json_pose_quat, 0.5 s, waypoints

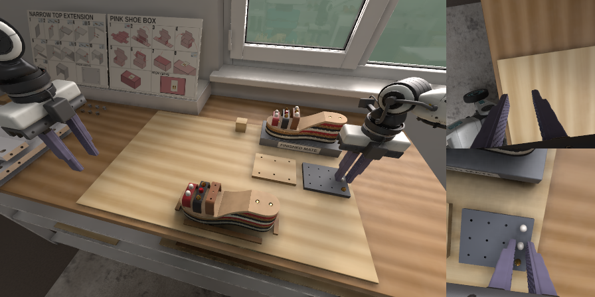R 542 -269 41, 0 0 -100, -6 -100 1, 18. L 387 399 151, 0 0 -100, 100 -6 0, 40. Base. Camera 150 15 482, 70 13 -70, 19 -98 0
{"right": {"position": [0.542, -0.269, 0.041], "rotation": [0.002, 1.000, -0.028, -0.001], "gripper": 0.018}, "left": {"position": [0.387, 0.399, 0.151], "rotation": [0.000, -0.727, -0.687, 0.000], "gripper": 0.040}, "base": [0.000, 0.000, 0.000]}

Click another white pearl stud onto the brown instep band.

{"right": {"position": [0.541, -0.268, 0.035], "rotation": [0.000, 1.000, -0.029, -0.002], "gripper": 0.000}, "left": {"rotation": [0.001, -0.726, -0.688, -0.002]}, "base": [-0.001, 0.000, 0.000]}
